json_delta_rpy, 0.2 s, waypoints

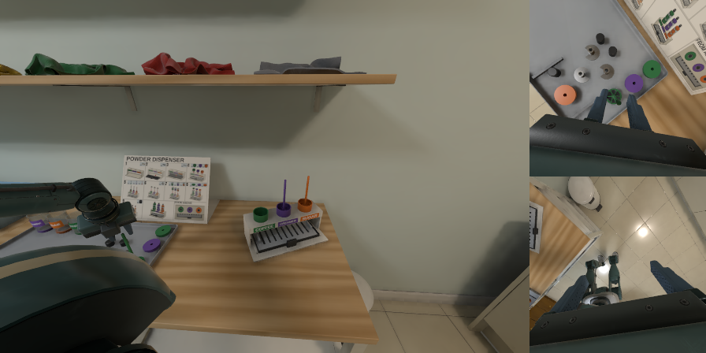R 404 -255 497, 0 0 -100, 0 -100 0, 110. L 194 651 147, 15 40 -91, 94 -33 1, 34. Base. Head 34 27. Camera 105 52 552, 74 50 -45, 56 -83 0

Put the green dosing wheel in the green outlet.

{"right": {"position": {"x": 0.2, "y": 0.4, "z": 0.3}}, "left": {"position": {"x": 0.2, "y": -0.5, "z": -22.3}, "rotation": {"roll": 0.1, "pitch": 0.1, "yaw": -0.5}}, "base": {"forward": -0.5, "left": 0.8, "turn_left": 0.0}, "head": {"pan": -0.3, "tilt": 0.0}}
